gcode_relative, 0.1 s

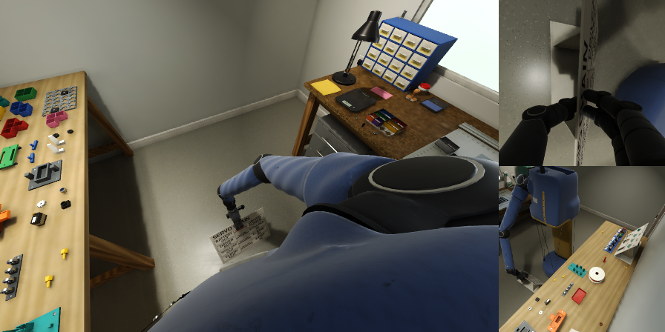R 519 -177 239, -31 -1 -95, -95 1 31, 0, tips 0 -9 175, 15 11 177, -15 12 177. Base. Camera 119 -41 1556, 50 -29 -82, -50 -87 0

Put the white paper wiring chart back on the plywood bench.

G91 G1 X-4.1 Y-0.1 Z2.1 A0.0 B0.0 C0.0 S0.2
